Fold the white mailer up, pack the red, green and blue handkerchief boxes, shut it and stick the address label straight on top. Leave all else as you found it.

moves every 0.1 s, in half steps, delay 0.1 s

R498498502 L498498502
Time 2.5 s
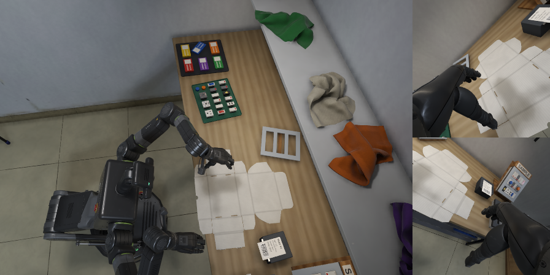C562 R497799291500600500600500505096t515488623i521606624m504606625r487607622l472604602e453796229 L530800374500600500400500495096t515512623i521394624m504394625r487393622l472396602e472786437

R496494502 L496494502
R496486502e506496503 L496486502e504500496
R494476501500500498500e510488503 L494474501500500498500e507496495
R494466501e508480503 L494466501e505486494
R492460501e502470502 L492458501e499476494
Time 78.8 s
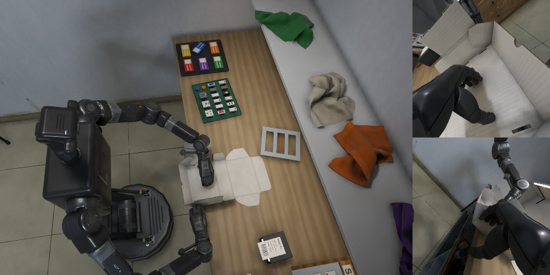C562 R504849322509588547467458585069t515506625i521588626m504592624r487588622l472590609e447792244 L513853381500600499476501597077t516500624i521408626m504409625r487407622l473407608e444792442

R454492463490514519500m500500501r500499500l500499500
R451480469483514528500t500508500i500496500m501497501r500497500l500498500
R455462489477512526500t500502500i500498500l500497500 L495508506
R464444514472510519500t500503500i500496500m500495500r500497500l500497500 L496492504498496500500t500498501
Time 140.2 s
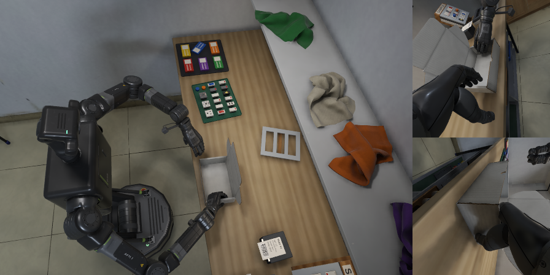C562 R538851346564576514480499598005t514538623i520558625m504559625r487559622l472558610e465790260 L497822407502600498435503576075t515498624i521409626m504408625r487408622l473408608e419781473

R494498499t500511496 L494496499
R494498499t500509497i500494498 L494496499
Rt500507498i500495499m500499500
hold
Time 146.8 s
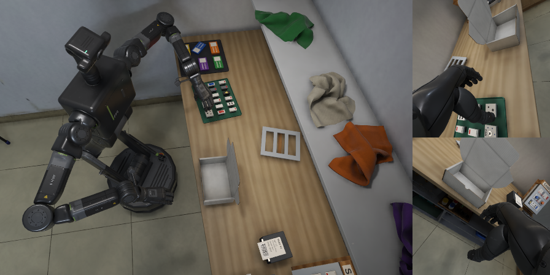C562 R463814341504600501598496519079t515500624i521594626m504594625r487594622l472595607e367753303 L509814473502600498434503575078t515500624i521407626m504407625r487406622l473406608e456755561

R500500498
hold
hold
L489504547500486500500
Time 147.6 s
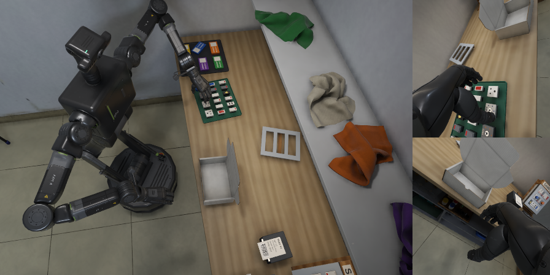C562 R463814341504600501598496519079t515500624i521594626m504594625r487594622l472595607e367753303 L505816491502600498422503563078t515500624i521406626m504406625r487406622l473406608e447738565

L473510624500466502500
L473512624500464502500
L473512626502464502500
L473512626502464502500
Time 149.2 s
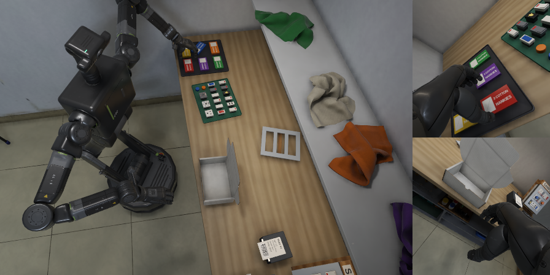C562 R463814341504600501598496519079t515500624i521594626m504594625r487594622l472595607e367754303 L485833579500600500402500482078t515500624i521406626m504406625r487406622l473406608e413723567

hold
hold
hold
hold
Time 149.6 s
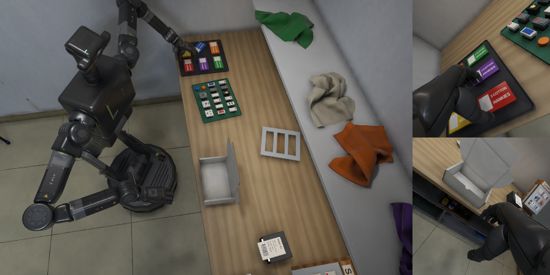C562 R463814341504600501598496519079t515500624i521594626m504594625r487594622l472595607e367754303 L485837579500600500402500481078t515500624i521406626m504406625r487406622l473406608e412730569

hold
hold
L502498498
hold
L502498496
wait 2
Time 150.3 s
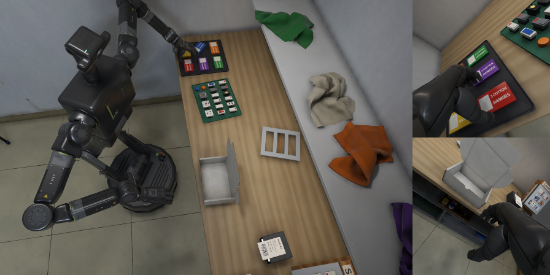C562 R462814341504600501598496519079t515500624i521594626m504594625r487594622l472595607e367754303 L485837579500600500402500481078t515500624i521406626m504406625r487406622l473406608e412729569

hold
L502522500t500498500m500501500r500502500l499500500
L502548500t500494500i500502500m500502500r500503500l500501501
L502560500t500498500i500501500r500501500
L502554500t500498500r500502500l500501500
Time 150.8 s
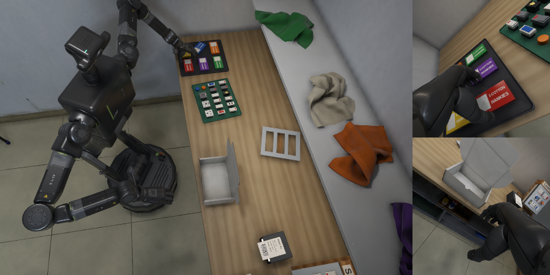C562 R462814341504600501598496519079t515500624i521594626m504594625r487594622l472595607e367754303 L485842579500600500402500481076t515498624i521407626m504407625r487408622l473407608e412734569

L502544500t500493500i500503500m500503500
L502534500t500499500i500499500m500501500
L500520498t500495500i500502500m500502500
Lt500504500l500502501
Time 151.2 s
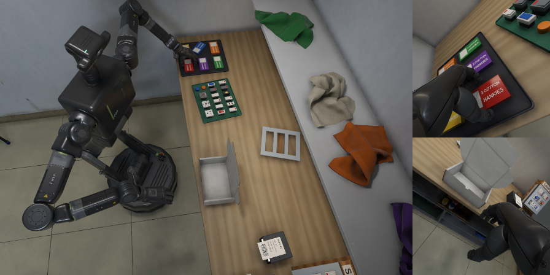C562 R462814341504600501598496519079t515500624i521594626m504594625r487594622l472595607e367754303 L485851580500600500402500481068t515493624i521409626m504410625r487410622l473408608e412743570

Lt500503500
Ll500501501
Ll500498500
Lt500495500i500504500m500505500r500504500l500505500
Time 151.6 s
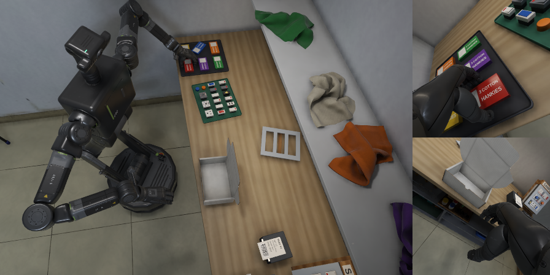C562 R462814341504600501598496519079t515500624i521594626m504594625r487594622l472595607e367754303 L485852580500600500402500481070t515495624i521410626m504411625r487410622l473410609e412745570

Lt500495500
Li500504500m500505500r500505500l500506500
Lt500496500i500504500m500505500r500505500l500506500
Lt500496500i500504500m500505500r500505500l500506500
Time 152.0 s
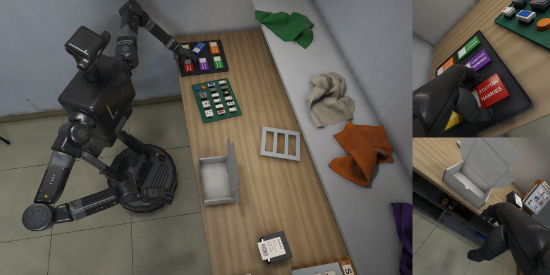C562 R463814341504600501598496519079t515500624i521594626m504594625r487594622l472595607e367754303 L485852580500600500402500481062t515491624i521414626m504415625r487414622l473415609e412745570

Lt500496500i500504500m500505500r500505500l500506500
Lt500501500i501505500m500499500r500505500l499506500
Lm500499500r500505500l499506500
Li500505500r500500499l500506500
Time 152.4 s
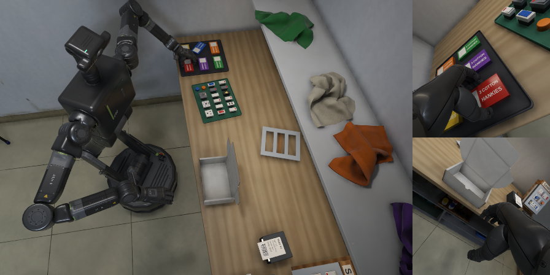C562 R462814341504600501598496519079t515500624i521594626m504594625r487594622l472595607e367754303 L485852580500600500402500481057t515490624i521419626m504418625r487420622l472424609e412745570

Lt500494500i500501500m500502500r500500499l500497500
Lt500488500i500502500m500503500r500501500
Lt501483498i500504499m500504499
Lt501486498i500506499
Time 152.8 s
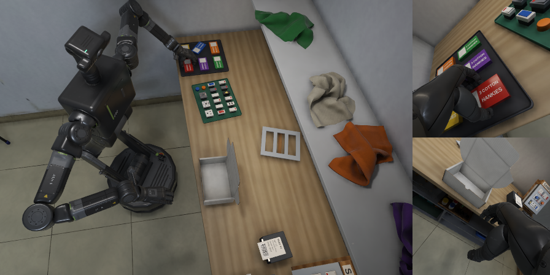C562 R462814341504600501598496519079t515500624i521594626m504594625r487594622l472595607e367754303 L485852580500600500402500481054t515489625i521420626m504419625r487420622l472423609e412745570

Lt500486498i499508499m500505499l500501500
Lt499488499
Lr500503499
hold
L500492500
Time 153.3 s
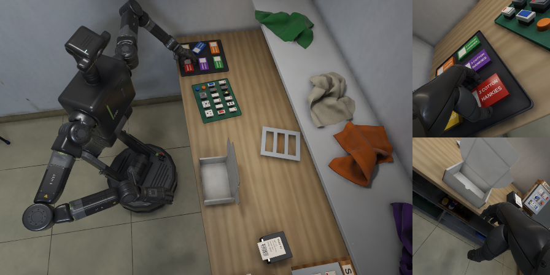C562 R463814341504600501598496519079t515500624i521594626m504594625r487594622l472595607e367754303 L485852580500600500402500481053t516488624i520420625m504420625r487420622l472423609e412745570

L500466500
L500436498
L503406494
L503392488
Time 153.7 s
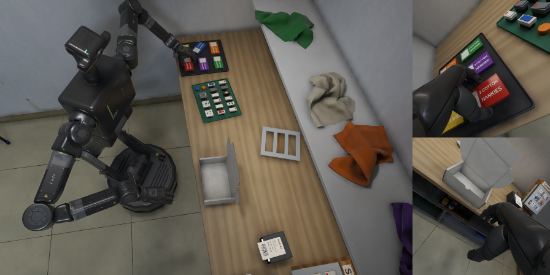C562 R463814341504600501598496519079t515500624i521594626m504594625r487594622l472595607e367754303 L485847580500600500402500481053t516488624i520420625m504420625r487421621l472423609e412739570

L509398467
L514420441
L521450410498502500500
L526474388
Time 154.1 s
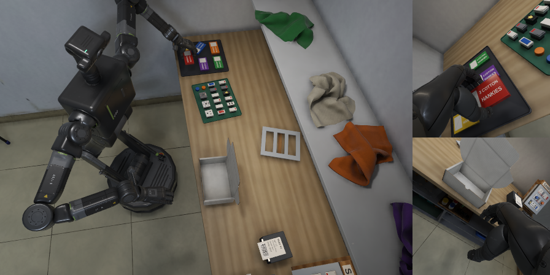C562 R462814341504600501598496519079t515500624i521594626m504594625r487594622l472595607e367754303 L486828574500600500402500481053t516488624i520420625m504420625r487421621l472423609e412721567

L531490373
L532496367
L532500365500502500500
L532500365
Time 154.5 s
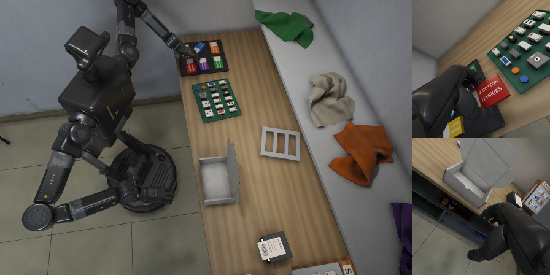C562 R462814341504600501598496519079t515500624i521594626m504594625r487594622l472595607e367754303 L492825548500600500402500482053t516488624i520420625m504420625r487421621l472423609e413729569

L532500365
L530500362
L530500364500502502500
L530500364t499486499
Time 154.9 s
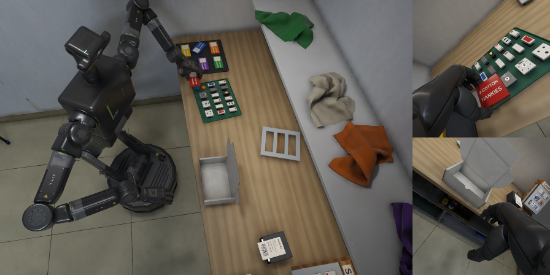C562 R463814341504600501598496519079t515500624i521594626m504594625r487594622l472595607e367754303 L497825524500600500402500483053t516488624i520420625m504420625r487421621l472423609e426737570

L532500365
L530500364
L530500366
L530500364500502500500e640546412
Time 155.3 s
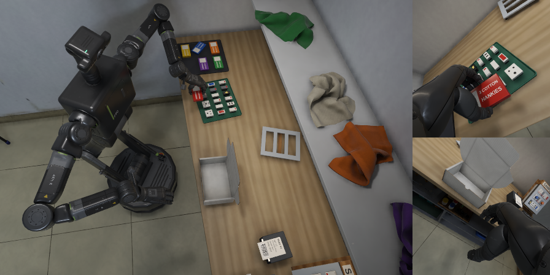C562 R463814341504600501598496519079t515500624i521594626m504594625r487594622l472595607e367753303 L503825498500600500401500483053t515488625i520420625m504420625r487421621l472423609e452747563

L530500362e633540397
L532500365e618538386
L530500364e603536380
L530500364500502498500e589528375
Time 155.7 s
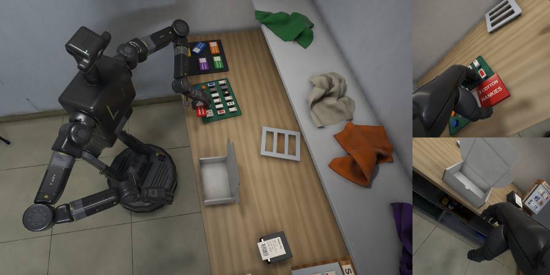C562 R463814341503600501598496519079t515500624i521594626m504594625r487594622l472595607e367754303 L508825472500600500401500484053t515488625i520420625m504420625r487421621l472423609e478756544

L528498364e576524371
L528498364e562520370
L528498366e547518372
L530498366500502500500e535514371
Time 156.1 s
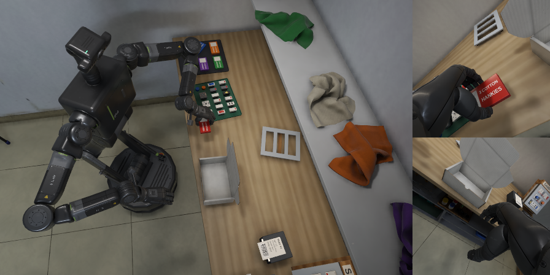C562 R463814340503600501598496519079t515500624i521594626m504594625r487594622l472595607e367754303 L515826442500600500401500485053t515488625i520420625m504420625r487421621l472423609e496762512

L528498368e523514372
L528498366498502500500e513510371
L527500370e503508372
L530498368e495502373
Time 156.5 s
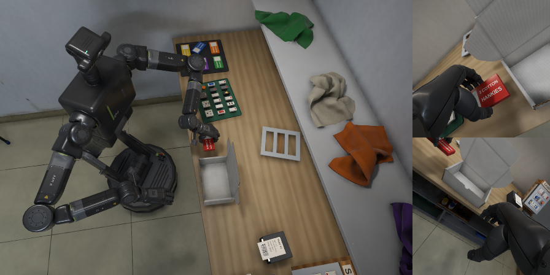C562 R463814340503600501598496519079t515500624i521594626m504594625r487594622l472595607e367753303 L520826415499600500401499486053t515488625i520420625m504420625r487421621l472423609e499764486

L530498368
L529500372
L526508386498502498500
L522520402
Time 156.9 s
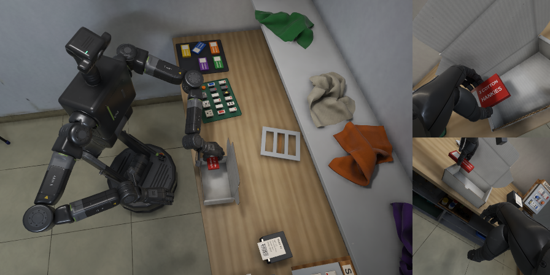C562 R463815340503600501598496519079t515500624i521594626m504594625r487594622l472595607e367754303 L525826392499600500401499486053t515488625i520420625m504420625r487421621l472423609e496764467

L518534425
L513550449
L509566475
L505578492
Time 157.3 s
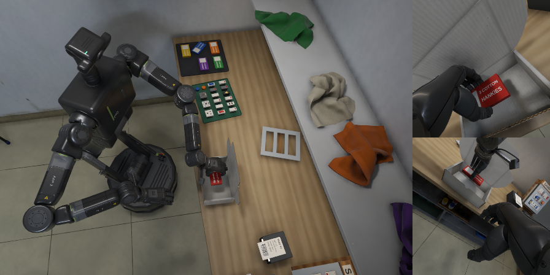C562 R463814340503600501598496519079t515500624i521594626m504594625r487594622l472595607e367754303 L529834374499600500401499486053t515488625i520420625m504420625r487421621l472423609e485769446

L504576502
L502568504
L502550504
L498536504
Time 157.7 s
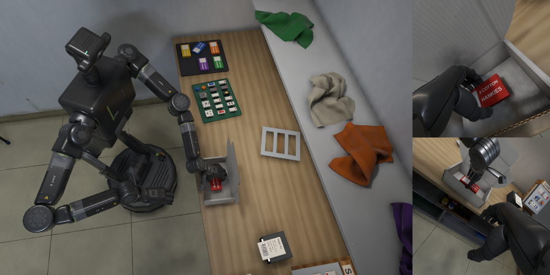C562 R463814340503600501598496519079t515500624i521594626m504594625r487594622l472595607e367754303 L530847374500600500401500487053t515488625i520420625m504420625r487421621l472423609e480775443

L500516504
hold
hold
hold
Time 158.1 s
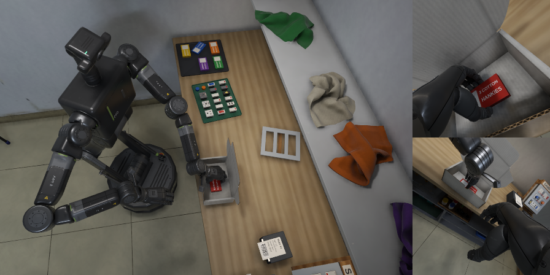C562 R463814340503600501598496519079t515500624i521594626m504594625r487594622l472595607e367754303 L530852374500600500401500487053t515488625i520420625m504420625r487421621l472423609e478777441

hold
hold
L497498506
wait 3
Lt499489499i501506500m500503500
Lt500496500i500502500m500501500r500501500
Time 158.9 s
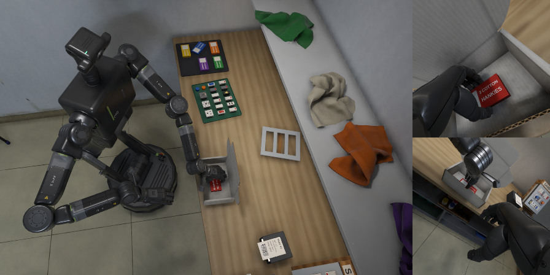C562 R463814340503600501598496519079t515500624i521594626m504594625r487594622l472595607e367754303 L530852374500600500401500487053t515488625i520420625m504420625r487421621l472423609e478777442

Lt500501500i500499500m500499500r500499500
Lt500501500m500499500l500498500
Lt500501500i500498500m500498500r500498500l500497500
Lt500502500i500498500m500497500r500497500l500497500
Lt500505500i500495500m500495500r500494500l500494500
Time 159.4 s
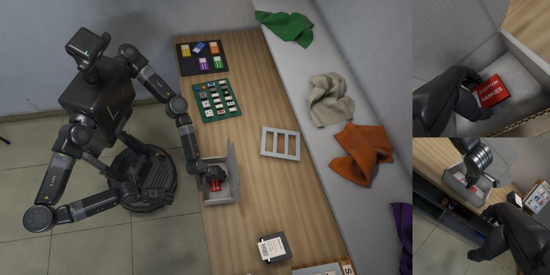C562 R463814340503600501598496519079t515500624i521594626m504594625r487594622l472595607e367754303 L530852374500600500401500487058t515491625i521418626m504418625r487419621l472421609e478777442

Lt500505500i500494500m500494500r500493500l501491500
Li500495500
Lt500501500
hold
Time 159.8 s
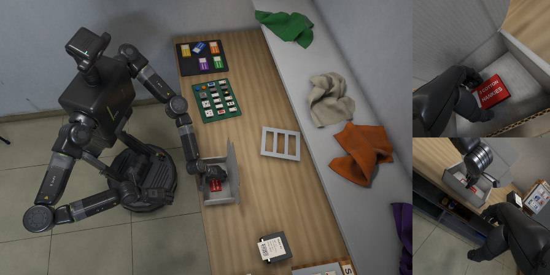C562 R463814340503600501598496519079t515500624i521594626m504594625r487594622l472595607e367754303 L530852374500600500401500487068t515495625i521412626m504412625r487412621l473412609e478777442

hold
L498456504
L498416504
L497392510500500500500
L494402519m500499500r500499500
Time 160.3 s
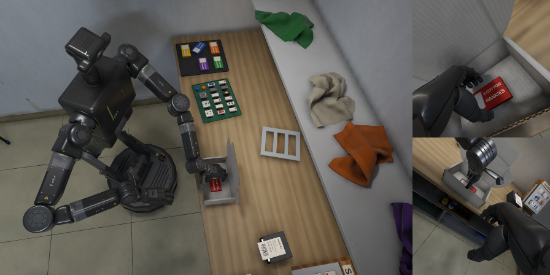C562 R463815340503600501598496519079t515500624i521594626m504594625r487594622l472595607e367754303 L529845374500600500401500487069t515495625i521412626m504412625r487411621l473412609e482774445

L492418537
L490434559t500501500i500499500l500499500
L485458587e545484591
L483472609i500498500m500499500r501499500l499498500e541488609
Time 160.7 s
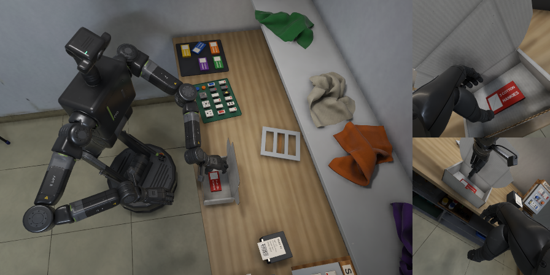C562 R463815340504600501598496519079t515500624i521594626m504594625r487594622l472595607e367754303 L528827382501600500401500487070t515496625i521411626m504411625r487411621l473411609e493768461

L479486627l499497499e532498620
L478490634t500501500m500498500r500498500l499497499e521502627
L476496636500498502500e511500626
L478498638t500502500i500499500e503494631
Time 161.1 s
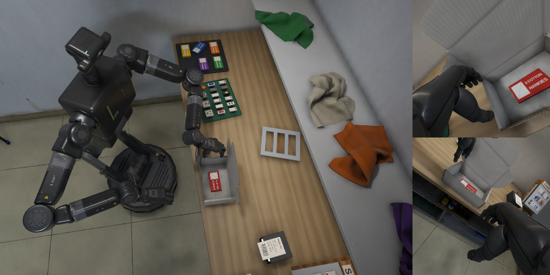C562 R463814340504600501598496519079t515500624i521594626m504594625r487594622l472595607e367754303 L525825403501600500401501487071t515496625i521410626m504410625r488410621l473409609e497767479

L478498636e493490628
L482498639i500499500m500499500r500499500l500497499e483486629
L488498637i500499500
L494498638502498500500
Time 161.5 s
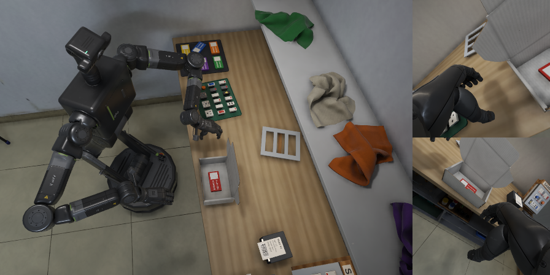C562 R463815340503600501598496519079t515500624i521594626m504594625r487594622l472595607e367754303 L521824429500600499401500486074t515498625i521409626m504409625r487409621l473408608e496765505

L500498637
L504498637r500499500e441470621
L508500636e432466616
L512500636e425462607
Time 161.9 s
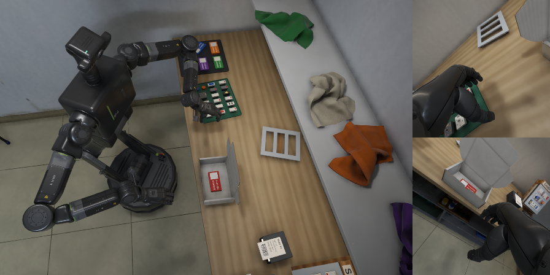C562 R463814340504600501598496519079t515500624i521594626m504594625r487594622l472595607e367753303 L521824456500600500401500485075t515498625i521408626m504408625r487408621l473406607e487761530

L514500636500498502500e417464598
L516500636t500501500i500499500m500499500e412462589
L514500634e409462579
L514500636
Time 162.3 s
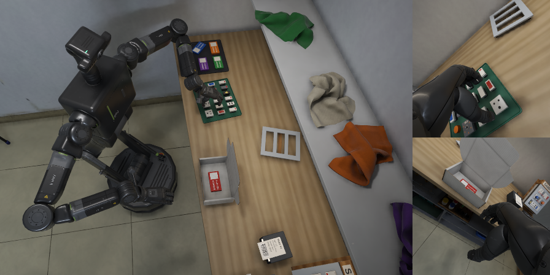C562 R463814341504600501598496519079t515500624i521594626m504594625r487594622l472595607e367753303 L523824482500600500401500484075t515498625i521408626m504408625r487407621l473406607e472754550

L514498634
L516498634500498498500l500499500
L516498636
L516500634500498500500
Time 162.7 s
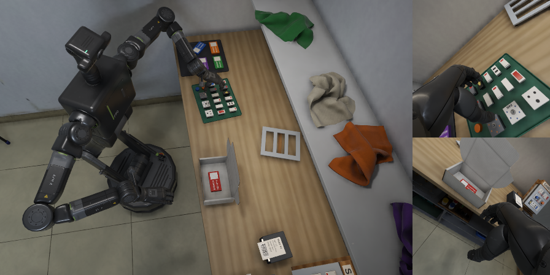C562 R463814341504600501598496519079t515500624i521594626m504594625r487594622l472595607e367753303 L527824512500600500401500484077t515499625i521408626m504408625r487407621l473406607e451746564

L516500634
L516500634t500501500i500499500m500499500r500499500
L514500634
L516498634
